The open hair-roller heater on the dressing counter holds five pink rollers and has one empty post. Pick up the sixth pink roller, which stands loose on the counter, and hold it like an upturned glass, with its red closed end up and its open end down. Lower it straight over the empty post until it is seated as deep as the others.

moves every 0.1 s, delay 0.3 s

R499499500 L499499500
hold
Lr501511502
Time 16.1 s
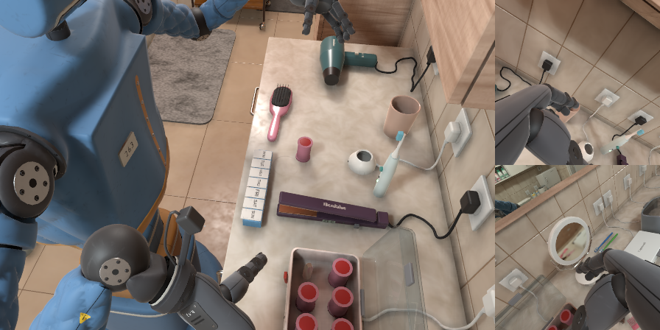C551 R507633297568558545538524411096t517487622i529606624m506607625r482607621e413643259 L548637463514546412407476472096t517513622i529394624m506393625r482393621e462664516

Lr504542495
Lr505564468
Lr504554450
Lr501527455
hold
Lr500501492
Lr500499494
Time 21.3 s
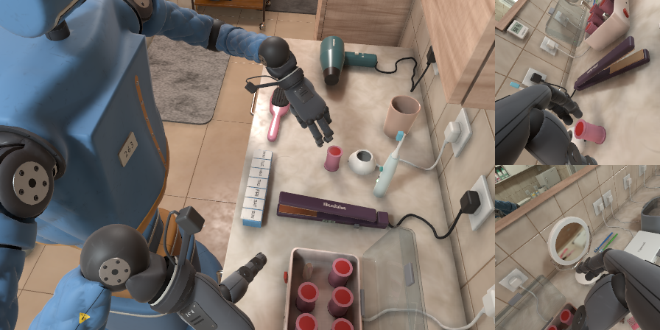C551 R507633297568558545538524411096t517487622i529606624m506607625r482607621e413643259 L542684423533594506450511586057t517490624i527416625m506416624r487460567e477666503

L506515497t500503500i500500499m500499500r500500501
L501517500i500499500r500500501
L499517502m500498501
L499513501
L499507501
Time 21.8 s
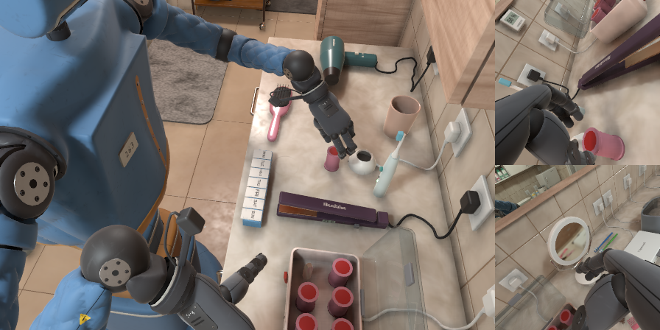C551 R507633297568558545538524411096t517487622i529606624m506607625r482607621e413643259 L554689416533594506451511586045t517483623i526421624m506421624r487460566e483667493

hold
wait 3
L499498501
L498497502
hold
hold
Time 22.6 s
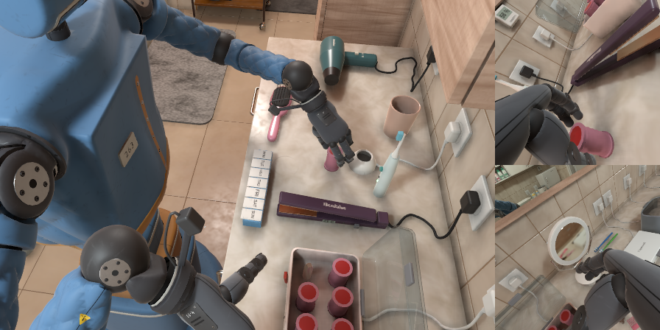C551 R507633297568558545538524411096t517487622i529606624m506607625r482607621e413643259 L554695416533594506450512586052t517487624i527419625m506419625r487460567e481669493

hold
Lt500494500i499506500m500506500
Lt500488500i499511500m500512500
Lt500488500i499512500m500512500
Lt500489500i499511500
Lt500498499i500501500m500501499r500500499
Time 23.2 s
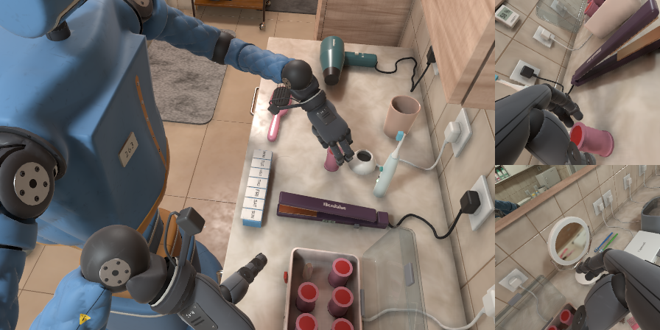C551 R507633297568558545538524411096t517487622i529606624m506607625r482607621e413643259 L554694417533594506450512586047t517485624i526421625m506422625r487460567e481669494

Lt501493498i500501499m500503498r500500497
Lt501488496i500503498m500505497
Lt501488498r500500497
Lt501488498i500506499m500508498r500500497
Lr500500497
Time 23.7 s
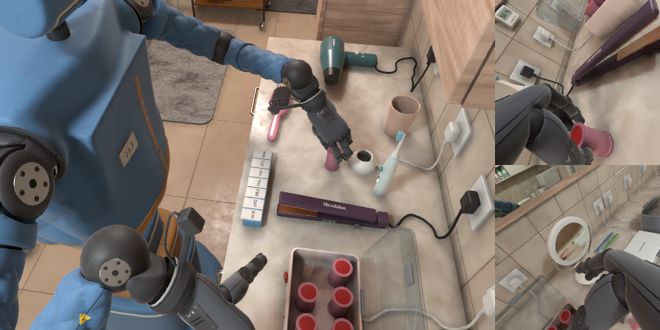C551 R507633297568558545538524411096t517487622i529606624m506607625r482607621e413643259 L554694417533594506450511586033t517478623i526429625m506428624r487460565e481669494

Lr500500497
Lr500500497
hold
L499494500r500499497
L499485499
L499474498
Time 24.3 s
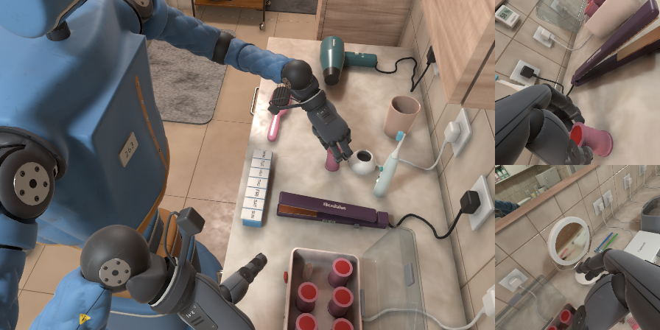C551 R507633297568558545538524411096t517487622i529606624m506607625r482607621e413643259 L554694417533594506450512586031t517477623i526430624m506429624r487460560e481669494

L498464498t501487497r500499499
L497456494
L495452488
L492455480
L490461470
